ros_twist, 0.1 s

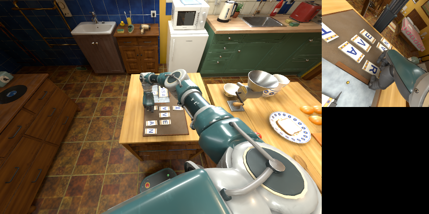R 552 -133 21, 0 0 -100, -96 27 0, 27, tips 16 18 107, 16 76 107, 7 44 74, -10 40 66, -22 39 60. Base. Head -22 56. Camera 121 -30 683, 52 -21 -83, -38 -93 0

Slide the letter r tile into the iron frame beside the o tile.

twist: {linear: {x: -0.002, y: 0.002, z: -0.046}, angular: {x: 0.00, y: 0.00, z: 0.00}}
gripper: {position: 0.027}
thumb: {thumb_x: 0.000, thumb_y: 0.000, thumb_z: 0.000}
index: {index_x: 0.000, index_y: 0.000, index_z: 0.000}
middle: {middle_x: 0.000, middle_y: 0.000, middle_z: 0.000}
ring: {ring_x: 0.000, ring_y: 0.000, ring_z: 0.000}
little: {little_x: 0.000, little_y: 0.000, little_z: 0.000}
cmd_vel: {linear: {x: 0.000, y: 0.000}, angular: {z: 0.00}}
head: {pan: 0.00, tilt: 0.00}
